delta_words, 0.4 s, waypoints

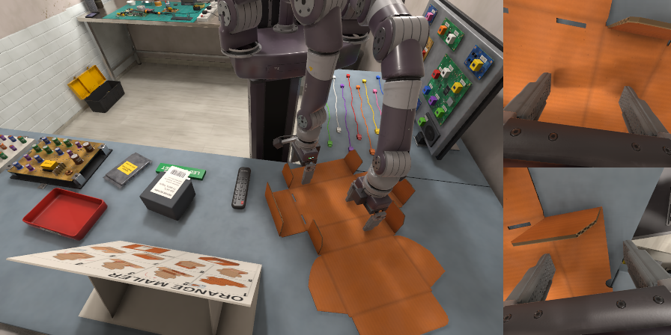R 160 622 539, 0 100 0, -24 0 97, 94. L 319 633 375, 0 100 1, 23 1 -97, 94. Base. Camera 659, -1 75 66, 100 2 0

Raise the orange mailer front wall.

R right 47 down 12 away 14 tipaway 0 L right 33 down 19 away 8 tipaway 0 B500500500
